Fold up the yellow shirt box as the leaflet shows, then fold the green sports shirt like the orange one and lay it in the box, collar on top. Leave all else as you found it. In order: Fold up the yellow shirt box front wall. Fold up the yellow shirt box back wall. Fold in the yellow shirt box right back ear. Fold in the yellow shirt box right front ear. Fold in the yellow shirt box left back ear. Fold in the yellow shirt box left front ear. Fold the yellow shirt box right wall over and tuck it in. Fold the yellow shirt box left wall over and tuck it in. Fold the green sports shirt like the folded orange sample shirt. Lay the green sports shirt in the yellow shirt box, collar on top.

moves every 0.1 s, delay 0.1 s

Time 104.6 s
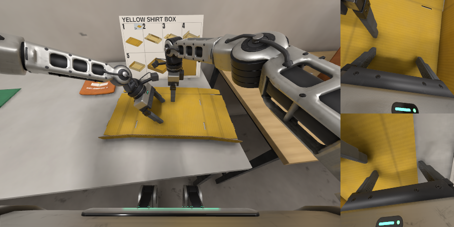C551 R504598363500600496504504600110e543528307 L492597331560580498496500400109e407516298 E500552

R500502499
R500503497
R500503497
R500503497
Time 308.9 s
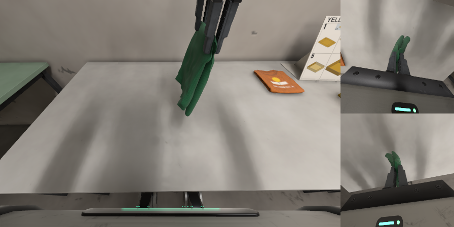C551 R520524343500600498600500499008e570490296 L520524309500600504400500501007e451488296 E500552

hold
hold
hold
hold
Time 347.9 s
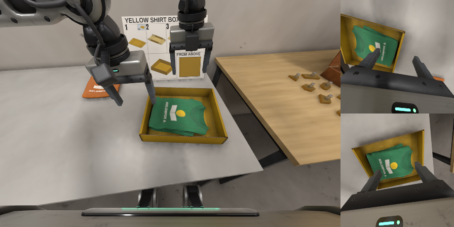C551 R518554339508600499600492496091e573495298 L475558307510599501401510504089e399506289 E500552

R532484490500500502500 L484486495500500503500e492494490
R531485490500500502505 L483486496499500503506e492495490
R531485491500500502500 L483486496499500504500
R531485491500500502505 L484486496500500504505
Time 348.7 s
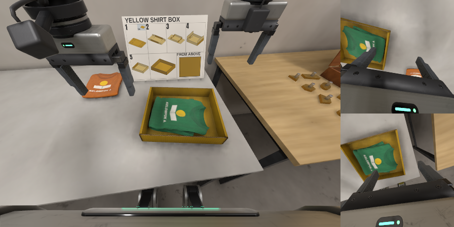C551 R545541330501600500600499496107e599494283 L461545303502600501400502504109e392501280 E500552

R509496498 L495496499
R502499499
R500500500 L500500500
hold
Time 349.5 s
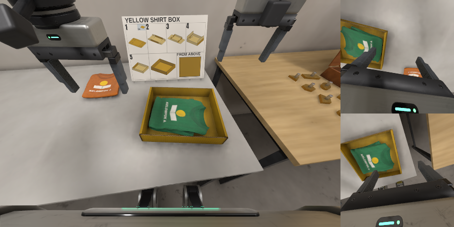C551 R550538329500600500600500496107e602494281 L459543302500600500400500504109e391501279 E500552

hold
hold
hold
hold
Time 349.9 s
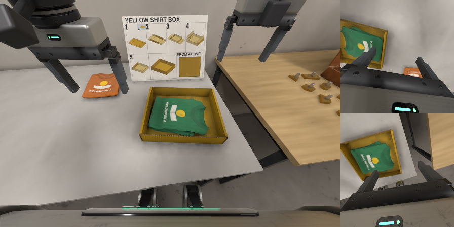C551 R549538329500600500600500496107e602494281 L459543302500600500400500504109e391501279 E500552

done
